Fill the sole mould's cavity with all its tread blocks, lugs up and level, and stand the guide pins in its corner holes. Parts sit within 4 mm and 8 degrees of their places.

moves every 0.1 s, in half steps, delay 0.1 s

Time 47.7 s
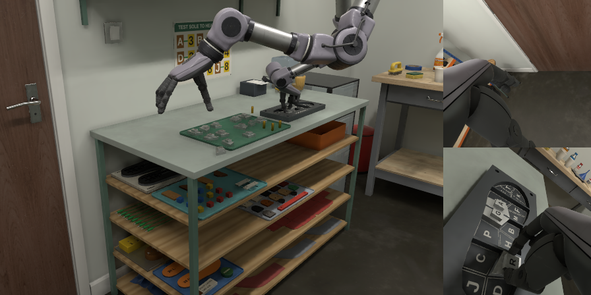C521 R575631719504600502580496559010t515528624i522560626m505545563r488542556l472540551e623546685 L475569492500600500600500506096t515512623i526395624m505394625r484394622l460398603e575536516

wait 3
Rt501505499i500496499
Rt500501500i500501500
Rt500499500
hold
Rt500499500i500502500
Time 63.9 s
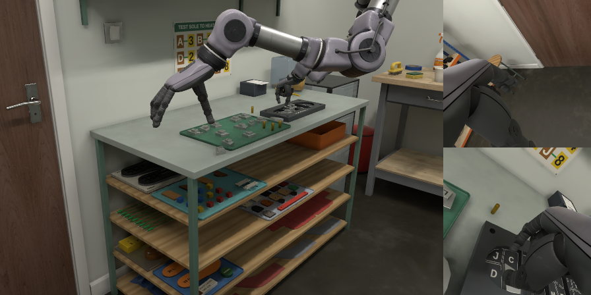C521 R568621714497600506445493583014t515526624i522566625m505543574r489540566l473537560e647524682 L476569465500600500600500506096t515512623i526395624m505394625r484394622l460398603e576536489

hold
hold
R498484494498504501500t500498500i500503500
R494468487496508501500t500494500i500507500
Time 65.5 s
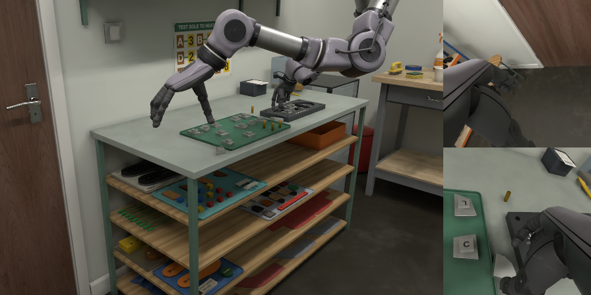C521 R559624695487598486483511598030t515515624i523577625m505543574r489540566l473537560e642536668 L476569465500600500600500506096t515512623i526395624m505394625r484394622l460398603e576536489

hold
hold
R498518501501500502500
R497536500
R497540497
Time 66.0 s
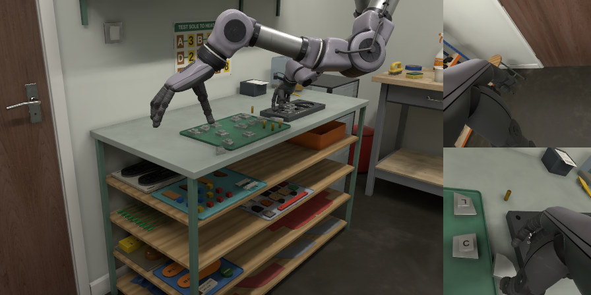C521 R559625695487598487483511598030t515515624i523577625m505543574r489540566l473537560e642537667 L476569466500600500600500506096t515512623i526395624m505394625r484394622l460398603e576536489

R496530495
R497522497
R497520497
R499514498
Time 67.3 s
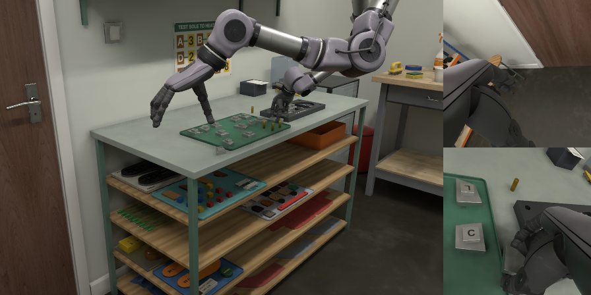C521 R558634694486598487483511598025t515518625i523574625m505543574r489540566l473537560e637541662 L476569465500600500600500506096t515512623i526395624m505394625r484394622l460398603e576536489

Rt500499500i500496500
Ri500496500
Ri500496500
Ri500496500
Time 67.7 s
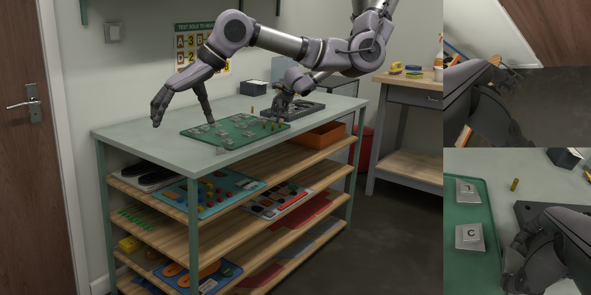C521 R558634694486598487483511598023t515518625i522569625m505543574r489540566l473537560e637541662 L476569465500600500600500506096t515512623i526395624m505394625r484394622l460398603e576536489

Ri500496500
Rt500503500i500499500
Rt501509499i500495499m500500499r500500499l500500499
Rt501514498i499490497m500500497r500500497l500500497
Rt501516497i499487496
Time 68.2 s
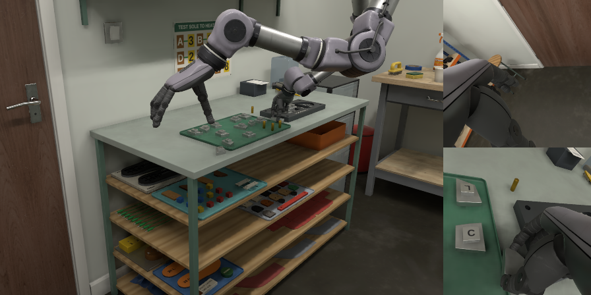C521 R558634694486598487483511598021t515519625i522567626m505544574r489540565l473537559e637541662 L476569465500600500600500506096t515512623i526395624m505394625r484394622l460398603e576536489

Rm500500497r500500497l500500497
R501498502t501517497i499486496m500500497r500500497l500500498
R501496502m500500497l500500498
R501492502m500500497r500500497l500500498
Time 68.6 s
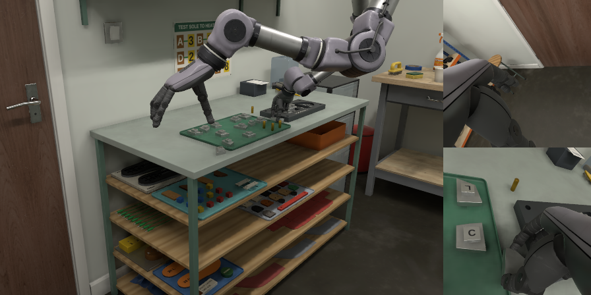C521 R558634694486598487483511598020t515520625i522566625m505544570r489540561l473537556e637541662 L476569465500600500600500506096t515512623i526395624m505394625r484394622l460398603e576536489

R500490500t502513497i499488496m500500497l500501498
R500486500t502508499i499492498m500500497r500501497l500501498
R500482500t502506499i499493498m500500497
R500474500t502507499m500501498r500501499l500501499
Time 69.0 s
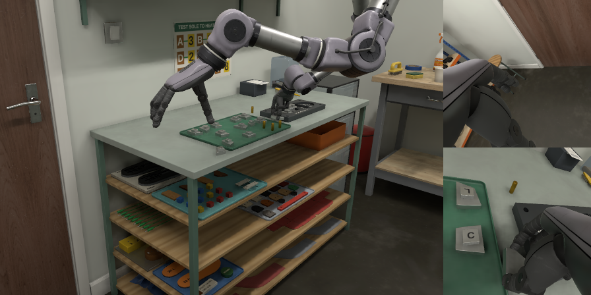C521 R558632694486598487483510598020t514520625i522566625m505544566r488541558l473538553e638540663 L476569465500600500600500506096t515512623i526395624m505394625r484394622l460398603e576536489

R500468500r500501500
R500466500l500501500
R500468500
R500480500
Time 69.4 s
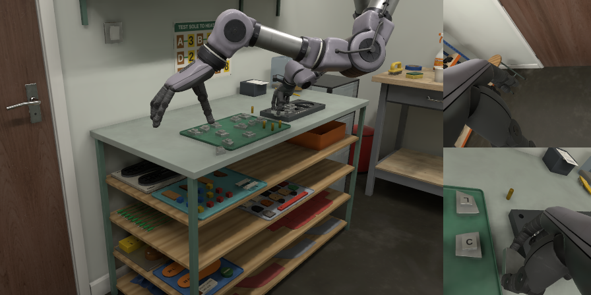C521 R558625694486598487483510598021t515520625i522567625m505545564r488542558l473539552e641538665 L476569465500600500600500506096t515512623i526395624m505394625r484394622l460398603e576536489

hold
hold
hold
R500498500
R500494500
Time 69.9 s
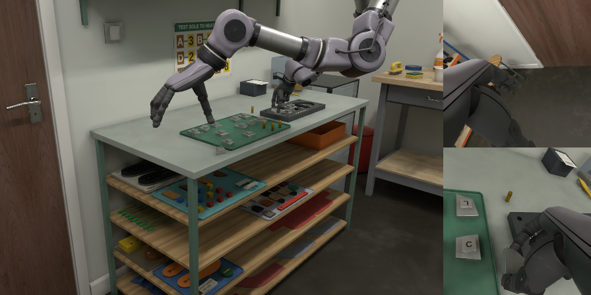C521 R558624694486598487483510598021t515520625i522567625m505545564r488542558l472539553e642537667 L476569465500600500600500506096t515512623i526395624m505394625r484394622l460398603e576536489

R500488500
R500484500
R500480500
R500480500
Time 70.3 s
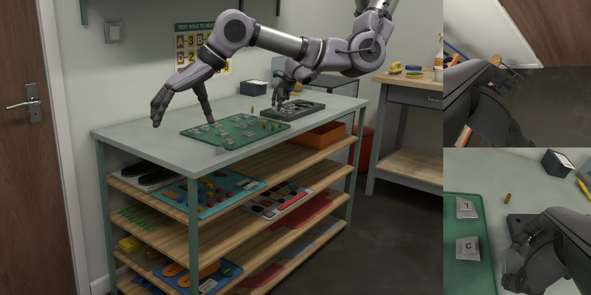C521 R558621694486598487483510598021t515520625i522567625m505545564r488542558l472539553e643536667 L476569465500600500600500506096t515512623i526395624m505394625r484394622l460398603e576536489

R500486500
hold
hold
hold
B500500503
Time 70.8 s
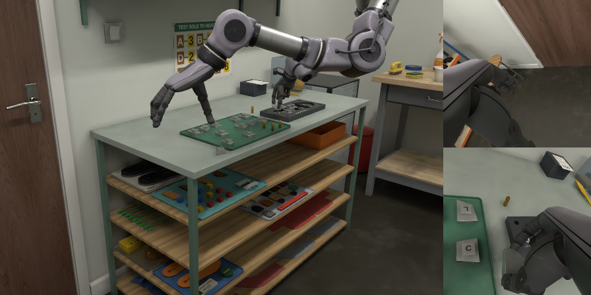C521 R558619694486598487483510598021t515520625i522567625m505545564r488542558l472539553e644535669 L476569465500600500600500506096t515512623i526395624m505394625r484394622l460398603e576536489

B500500513
B500500528
B500500544
B500500556
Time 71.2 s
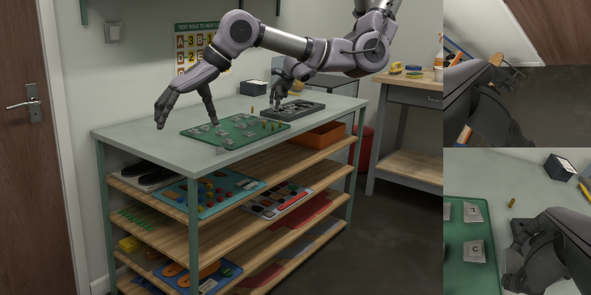C521 R554619692487598487479510597021t515520625i522567625m505545564r488542558l472539553e640535670 L480569461500600500600500509096t515512623i526395624m505394625r484394622l460398603e579536488

B500501566
B500501572
B500500576
B500500577
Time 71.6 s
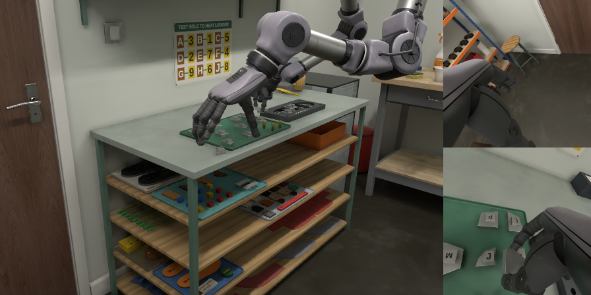C521 R535619679490598485462510592021t515520625i522567625m505545564r488542558l472539553e624535672 L504569438500600500596500527096t515512623i526395624m505394625r484394622l460398603e597536482

B500500573
B500501566
B500500559
B500500547
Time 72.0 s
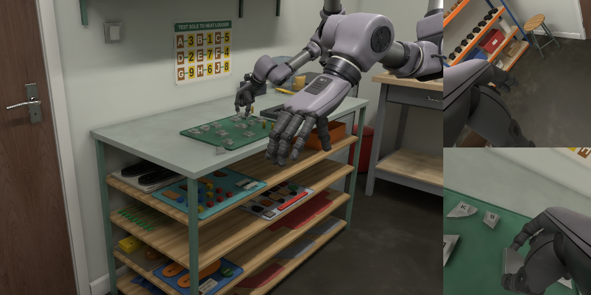C521 R517619659493598483444510582021t515520625i522567625m505545564r488542558l472539553e605535671 L536569417500600500589500547096t515512623i526395624m505394625r484394622l460398603e618536480

B500500533
B500500517
hold
hold
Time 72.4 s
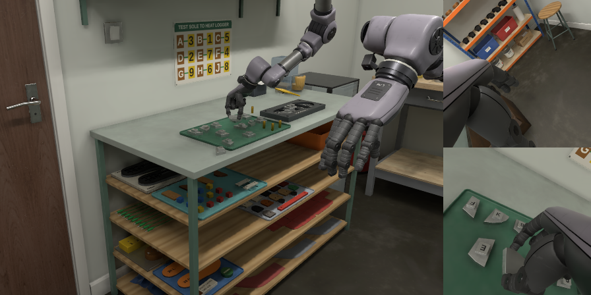C521 R509619648495598482436510576021t515520625i522567625m505545564r488542558l472539553e595535669 L554569409500600500583500556096t515512623i526395624m505394625r484394622l460398603e628536480

hold
hold
R501500502
R511498507505502496500
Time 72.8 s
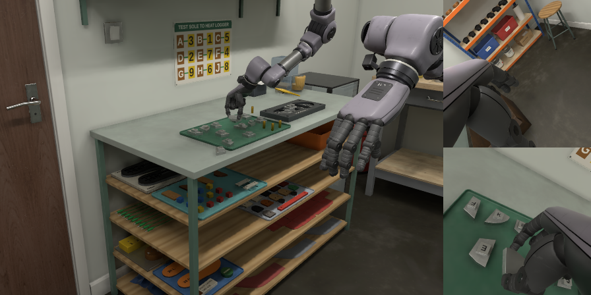C521 R509619648495598482436511576021t515520625i522567625m505545564r488542558l472539553e595535669 L553569409500600500583500555096t515512623i526395624m505394625r484394622l460398603e628536480

R523496515512502492500
R535496520517504489500
R541496523520508486500t502508499m500500501
R545498525523512483500
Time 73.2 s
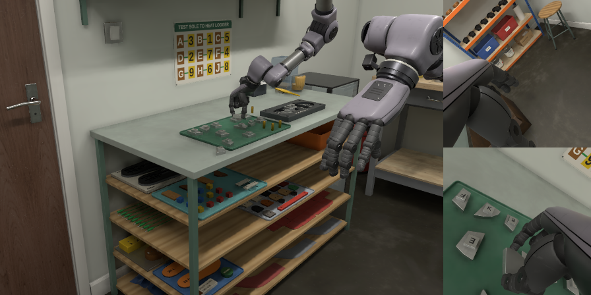C521 R515618652500600490438508578021t515520625i522567625m505545564r488542558l472539553e597534669 L553569409500600500583500555096t515512623i526395624m505394625r484394622l460398603e628536480

R546498524526512481500i499492498
R547500521526514478500t502510498i499491497m500500499l500500499
R542500519525516476500t502512498i499489497r500501499l500501499
R537500513525518476500t502513498i499488497m500500498
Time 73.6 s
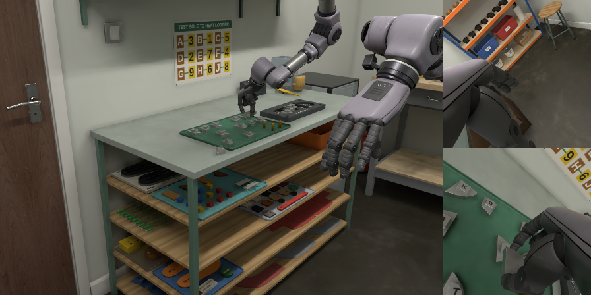C521 R525618657514599507446502584020t515520625i522566625m505545565r488542558l472539552e600536665 L554569409500600500583500555096t515512623i526395624m505394625r484394622l460398603e628536480

R535502510525518476500t502514497i499487496r500501499l500501499
R529502504523518475500t502516497i499485496r500500499
R525502502523520475500
R520504499522520473500t502515497
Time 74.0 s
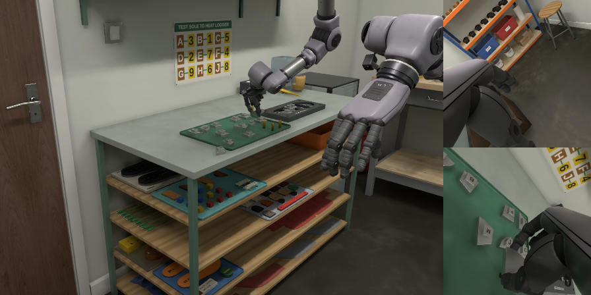C521 R532618660532593520457495590020t515521625i522566626m505545563r488543556l472540551e598541658 L554569409500600500583500556096t515512623i526395624m505394625r484394622l460398603e628536480

R517506496522522473500i499485495
R513508491518520474500
R509510489516520476500
R507514489515518477500t502511498i499490497
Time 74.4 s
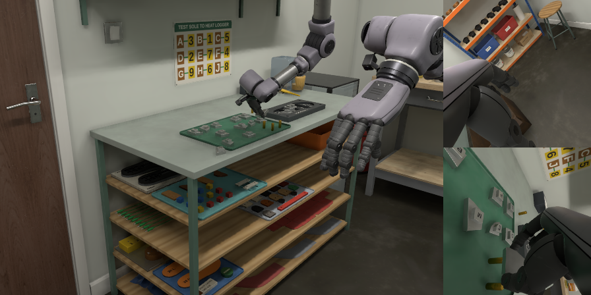C521 R537619659551582526470489595020t515521625i522566626m505545563r488543556l472540551e590546649 L553569409500600500583500556096t515512623i526395624m505394625r484394622l460398603e628536480

R504518489512516480500t501509499i499492498
R504530492507510486500t501508499i499492498
R502542496
R500542500t501510498i499491497
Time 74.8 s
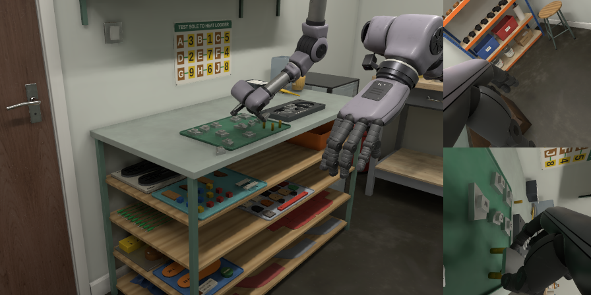C521 R538624657563573526477485596021t515520625i522566626m505545563r488543556l472540551e581550640 L553569409500600500583500556096t515512623i526395624m505394625r484394622l460398603e628536480

R498530501t502511498i499489497
R498516501t502513498i499488497
Rt502511498i499489497
Rt501507499i499493498
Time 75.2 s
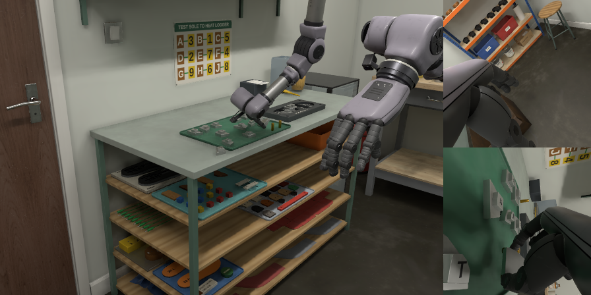C521 R538629657563573526477485596020t515520625i522566626m505545563r488543556l472540551e578550637 L553569409500600500583500555096t515512623i526395624m505394625r484394622l460398603e628536480

Rm500500501r500500501l500499501
hold
hold
R500508500
R500516500500502500500
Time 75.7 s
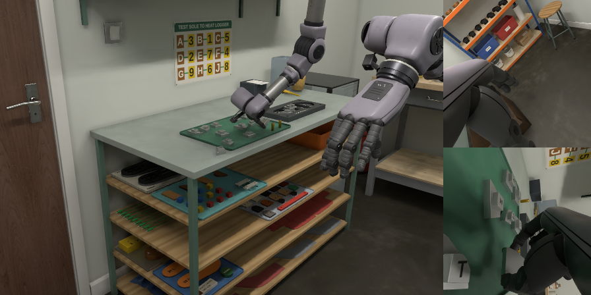C521 R538629657563573526477485596021t515520625i522567626m505545564r488543557l472540552e578550637 L553569409500600500583500555096t515512623i526395624m505394625r484394622l460398603e628536480

R500518497
R499516498
R499512498
R500510500
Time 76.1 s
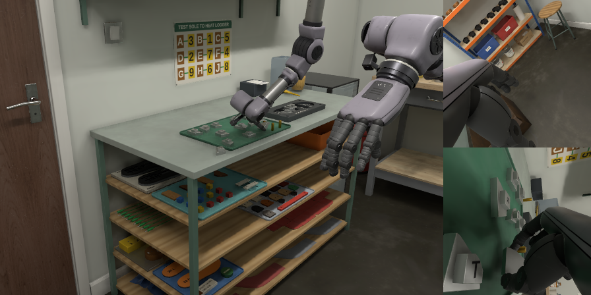C521 R538633657563573526478485596021t515520625i522567626m505545564r488543557l472540552e576551635 L553569409500600500583500555096t515512623i526395624m505394625r484394622l460398603e628536480

R497506500
R494502500
R493500498t501509498m500500501r500499501
R492500496t501510498i499491498r500499500
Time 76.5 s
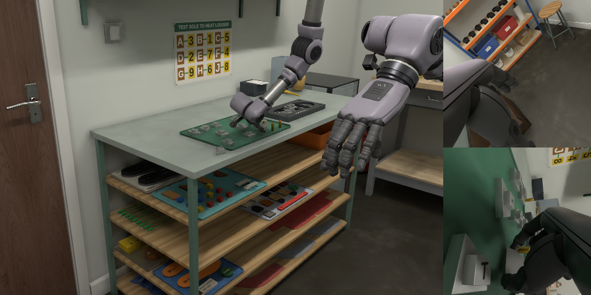C521 R537634657563573526478485596021t515520625i522566625m505545564r488543557l472540552e575551634 L554569409500600500583500555096t515512623i526395624m505394625r484394622l460398603e628536480

R492500496t501508499i499493499
R492500496t501507499i499493498
R495500497r500500501
R495502497
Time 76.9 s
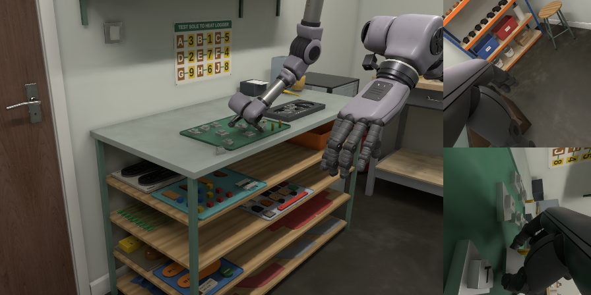C521 R536634656563573526478485596021t515520624i522567626m505545565r488542557l472540552e573551633 L553569409500600500583500555096t515512623i526395624m505394625r484394622l460398603e628536480

R495502497
R492500496
R492498496t501508499i499492498
R492500496i499493498l500500501
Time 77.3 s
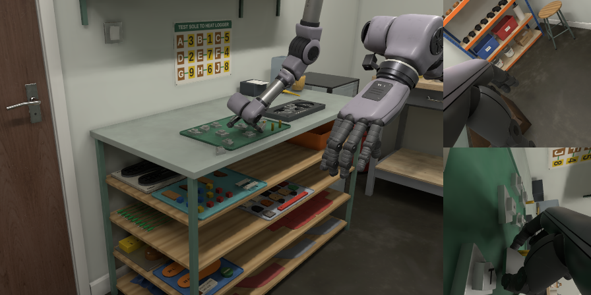C521 R535634656563573526478485596021t515520624i522567625m505545565r488542558l472540552e572551632 L553569409500600500583500555096t515512623i526395624m505394625r484394622l460398603e628536480

R493500498
R493500498t502507499
R495502497
R495502497
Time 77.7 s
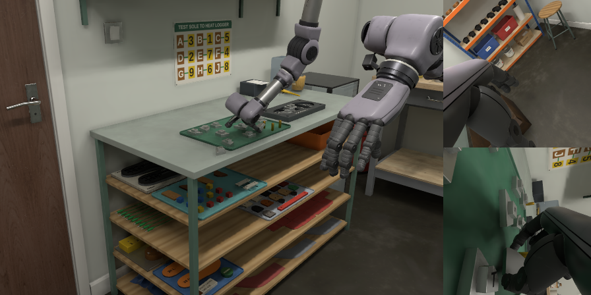C521 R533634655563573526478485596021t515520624i522567625m505545565r488542558l472540553e571551632 L553569409500600500583500555096t515512623i526395624m505394625r484394622l460398603e628536480

R493504495
R492504496t501508499i499492498
R492504496
hold
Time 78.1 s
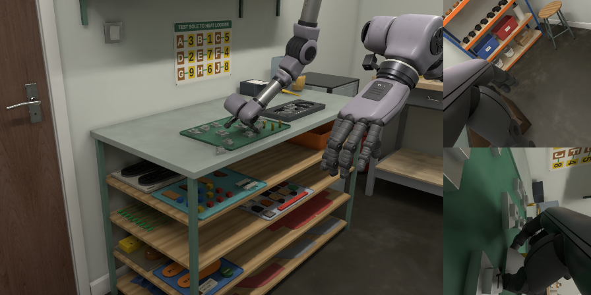C521 R532634654563573526478485596021t515520624i522567625m505545565r488542558l472540553e569551630 L553569409500600500583500555096t515512623i526395624m505394625r484394622l460398603e628536480

R496502498t501510499i499491498m500500499r500500499l500500499
R496502498t501512498i499489497
Rt502513498i499488497m500500498r500501498l500501498
Rt502510498i499490497m500500499r500501499l500500499
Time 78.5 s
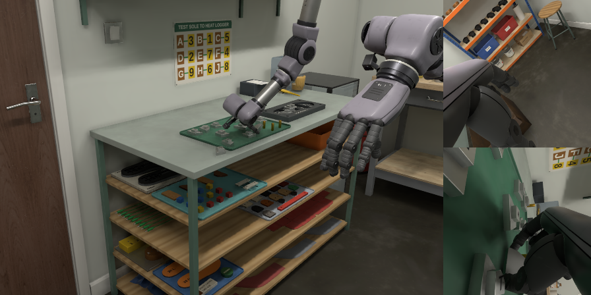C521 R531635654563573526478485596020t514520625i522566625m505545564r488542557l472540552e568551630 L553569409500600500583500555096t515512623i526395624m505394625r484394622l460398603e628536480

Rt501503499i500497499m500500501r500500501l500500501
Rt500499500i500501500m500500501
hold
Rt500499500i500501500
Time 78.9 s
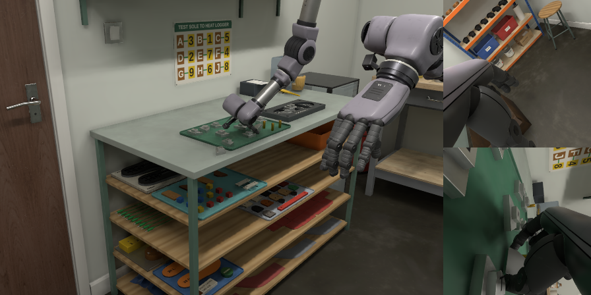C521 R531635654563573526478485596022t514519624i522567625m505545564r488542557l472540552e568551629 L553569409500600500583500555096t515512623i526395624m505394625r484394622l460398603e628536480

Ri500501500
Rt500497500i500503500
Rt501493500i501508500m500499503r500499502l500499502
Rt501493500i501508500m500499506r500499505l500499504
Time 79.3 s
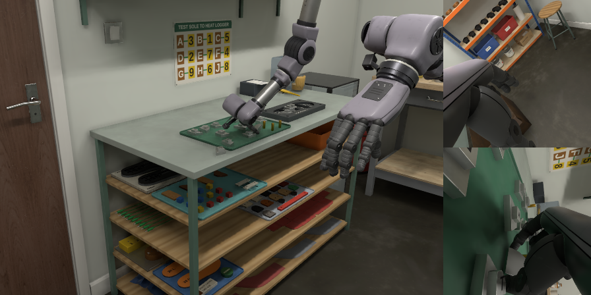C521 R531635654563573526478485596024t514518624i522569625m505545564r488542558l472540553e568551629 L553569409500600500583500555096t515512623i526395624m505394625r484394622l460398603e628536480

Rm500500506r500498506l500498505
Rt502496500m500500506r500499505l500499504
Rm500500504r500499503l500499503
Rt502498500r500500502
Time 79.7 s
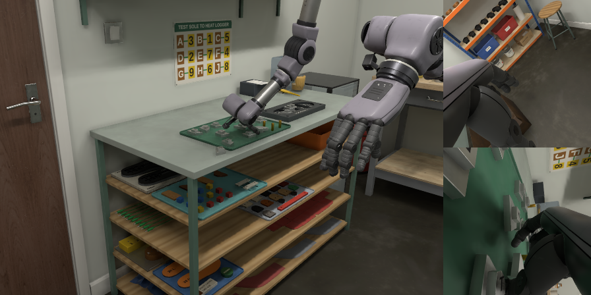C521 R531635654563573526478485596033t514512624i523577625m505544571r489540564l473538558e568551630 L553569409500600500583500555096t515512623i526395624m505394625r484394622l460398603e628536480

R500498497
R500492497t502499500m500500501
R500484500
R501478502t500502500
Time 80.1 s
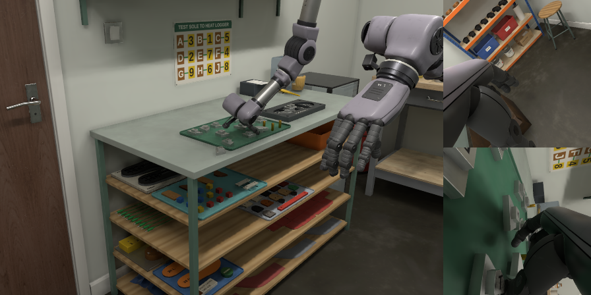C521 R531634654563573525478486596034t516511624i523577625m505544574r489540566l473538559e568551630 L553569409500600500583500555096t515512623i526395624m505394625r484394622l460398603e628536480

R501470502t499504500
R500466500
R498462501
R498464501
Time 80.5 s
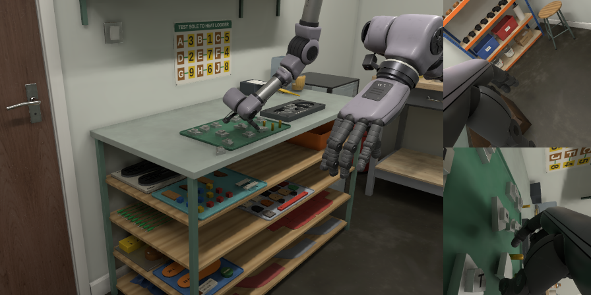C521 R531628654563573526478485596031t515514624i523577625m505544574r489540566l473538559e572551633 L553569409500600500583500555096t515512623i526395624m505394625r484394622l460398603e628536480

R501478502
hold
R500498500
hold
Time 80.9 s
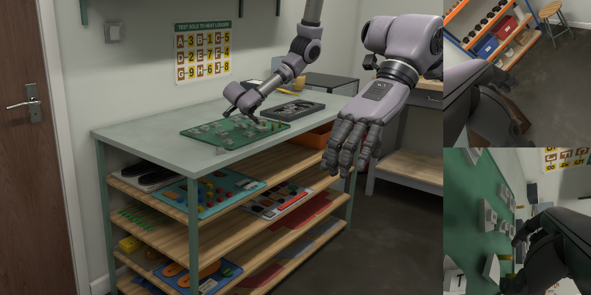C521 R531623654563573526478485596031t515515624i523577625m505544574r489540566l473538559e574550636 L553569409500600500583500555096t515512623i526395624m505394625r484394622l460398603e628536480

hold
hold
R500496500
R500488500
R500484500
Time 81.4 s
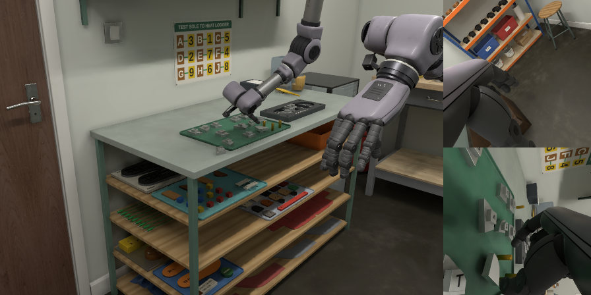C521 R531623654563573526478485596031t515515624i523577625m505544574r489540566l473538559e574550636 L553569409500600500583500555096t515512623i526395624m505394625r484394622l460398603e628536480

R500490500
R500496500
hold
hold
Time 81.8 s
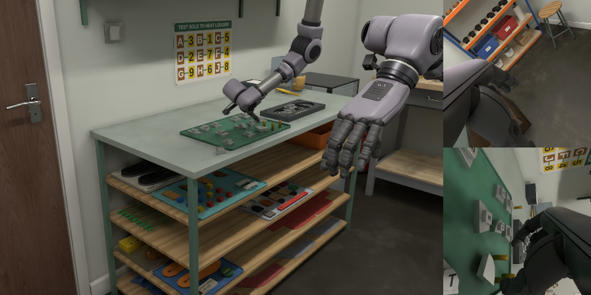C521 R531621654563573526478485596031t515515624i523577625m505544574r489540566l473538559e575550637 L553569409500600500583500555096t515512623i526395624m505394625r484394622l460398603e628536480

B499500500
B493498500
B480495500
B466491500
B453488499
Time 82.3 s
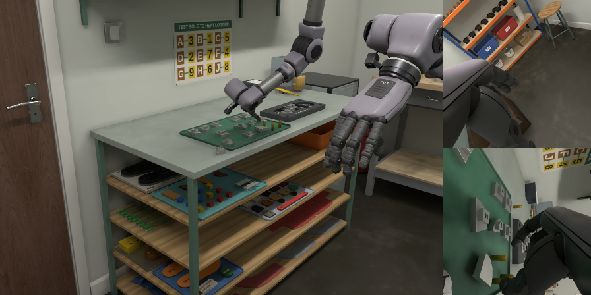C521 R533621657563573526478485596031t515515624i523577625m505544574r489540566l473538559e577550640 L556569413500600500583500555096t515512623i526395624m505394625r484394622l460398603e630536482

B443486499
B439485500
B439485500
B443485500
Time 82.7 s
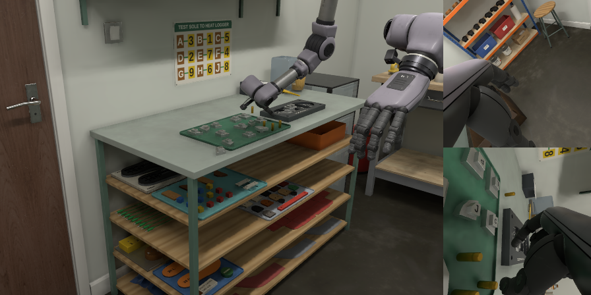C521 R550621676563573526478485596031t515515624i523577625m505544574r489540566l473538559e592550656 L573569431500600500583500555096t515512623i526395624m505394625r484394622l460398603e645536499

B449487499
B459490500
B473494500
B488497500
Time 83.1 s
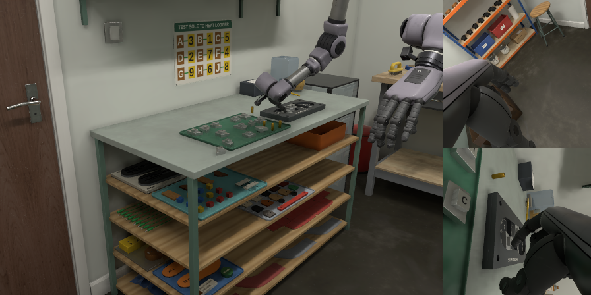C521 R564621691563573526478485596031t515515624i523577625m505544574r489540566l473538559e607550673 L587570446500600500583500555096t515512623i526395624m505394625r484394622l460398603e660536515

hold
hold
hold
hold
